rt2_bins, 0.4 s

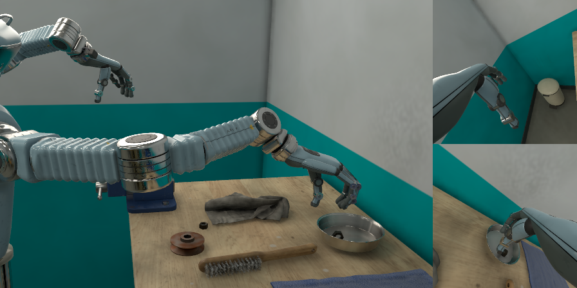R 500 -724 91, 3 -4 -100, 55 -83 5, 41, tips 16 60 127, 25 118 127, 7 118 128, -11 119 123, -28 121 106. L 534 -14 252, 0 0 -100, -100 0 0, 108, tips 16 -23 126, 25 -155 127, 6 -155 127, -11 -156 122, -28 -156 103. Camera -474 -1027 500, 81 51 -27, 54 -84 3

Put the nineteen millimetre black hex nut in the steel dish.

0 97 189 130 130 129 110 156 128 128 128 128 128 128 128 128 128 128 128 128 128 128 128 128 128 128 128 128 128 0 128 128 128 128 128 128 128 128 128 128 128 128 128 128 128
